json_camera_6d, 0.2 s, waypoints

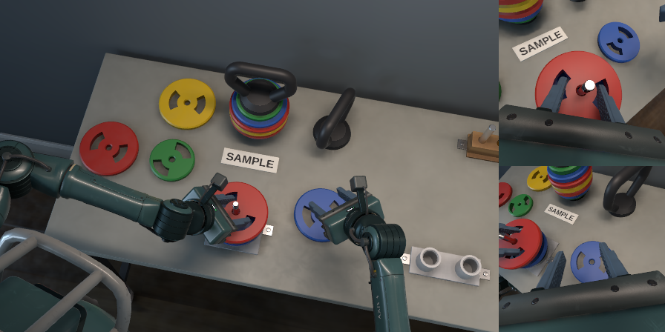R 159 70 1272, -35 -29 89, 88 -43 20, 56. L -28 94 1314, 52 -2 85, 56 76 -33, 49. Base. Camera 1335, 1 -39 -92
{"right": {"position": [0.159, 0.070, 1.272], "rotation": [-0.327, -0.852, -0.409, 0.879, -0.433, 0.200], "gripper": 0.056}, "left": {"position": [-0.028, 0.094, 1.314], "rotation": [0.643, -0.646, -0.411, 0.557, 0.763, -0.327], "gripper": 0.049}, "base": [0.000, 0.000, 0.000]}

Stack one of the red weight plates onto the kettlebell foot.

{"right": {"position": [0.159, 0.070, 1.272], "rotation": [-0.327, -0.852, -0.409, 0.879, -0.433, 0.199], "gripper": 0.056}, "left": {"position": [-0.029, 0.102, 1.333], "rotation": [0.642, -0.645, -0.415, 0.557, 0.764, -0.327], "gripper": 0.039}, "base": [0.000, 0.000, 0.000]}
